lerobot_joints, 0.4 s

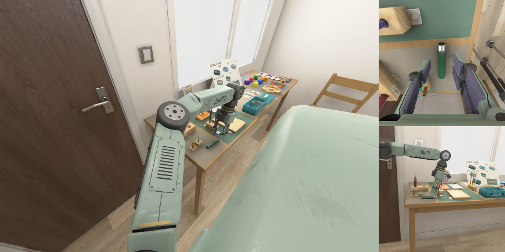R joints 43 105 105 59 70 100 -1, 446 -563 58, 3 25 -97, -99 13 0, 42. Torso joints 612. Base. Camera 213 -64 552, 52 -58 -63, -75 -67 0
{"j1.pos": 42.6, "j2.pos": 104.7, "j3.pos": 104.7, "j4.pos": 59.1, "j5.pos": 69.5, "j6.pos": 99.7, "j7.pos": -1.3, "grip.pos": 35, "t1.pos": 611.9, "forward.pos": 0.0, "left.pos": 0.0, "turn_left.pos": 0.0}

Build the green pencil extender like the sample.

{"j1.pos": 42.5, "j2.pos": 104.2, "j3.pos": 105.0, "j4.pos": 59.8, "j5.pos": 70.1, "j6.pos": 98.7, "j7.pos": -1.7, "grip.pos": 35, "t1.pos": 611.8, "forward.pos": 0.0, "left.pos": 0.0, "turn_left.pos": 0.0}
